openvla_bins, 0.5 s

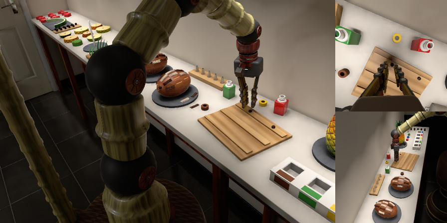R 312 -37 1071, 17 83 53, 83 17 -53, 18. Base. Camera 1510, -11 -83 -55

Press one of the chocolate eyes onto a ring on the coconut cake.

131 132 130 128 130 134 35 128 128 128
